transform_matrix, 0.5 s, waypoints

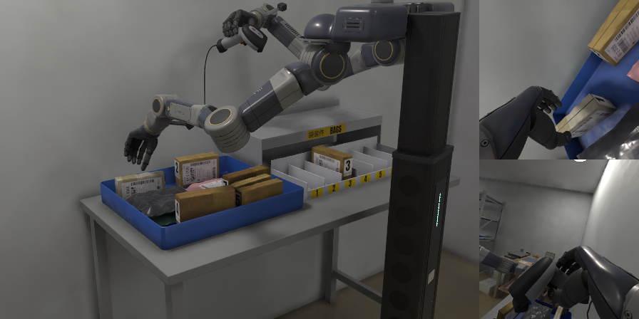R 510 29 1317, -34 68 -64, 22 73 65, 37, tips 15 17 124, 22 69 125, 4 70 125, -12 70 122, -28 67 109. L 641 366 941, 14 31 -94, -91 42 0, 53, tips 15 -13 124, 21 -81 125, 4 -80 125, -12 -81 122, -27 -84 109. Base. Camera -623 1414 1461, 60 -74 -30, -77 -63 -1
right matrix: -0.913 0.220 -0.344 0.510 -0.083 0.726 0.683 0.029 0.400 0.652 -0.644 1.317; gripper: 0.037; thumb: 0.015 0.017 0.124; index: 0.022 0.069 0.125; middle: 0.004 0.070 0.125; ring: -0.012 0.070 0.122; little: -0.028 0.067 0.109
left matrix: -0.393 -0.908 0.143 0.641 -0.853 0.418 0.311 0.366 -0.343 0.000 -0.939 0.941; gripper: 0.053; thumb: 0.015 -0.013 0.124; index: 0.021 -0.081 0.125; middle: 0.004 -0.080 0.125; ring: -0.012 -0.081 0.122; little: -0.027 -0.084 0.109
base: 0.000 0.000 0.000

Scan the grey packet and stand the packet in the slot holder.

right matrix: -0.912 0.220 -0.345 0.510 -0.082 0.726 0.682 0.028 0.401 0.651 -0.645 1.317; gripper: 0.023; thumb: 0.017 0.046 0.117; index: 0.021 0.054 0.120; middle: 0.005 0.061 0.122; ring: -0.012 0.066 0.121
left matrix: -0.393 -0.908 0.143 0.640 -0.853 0.418 0.311 0.366 -0.342 0.000 -0.940 0.905
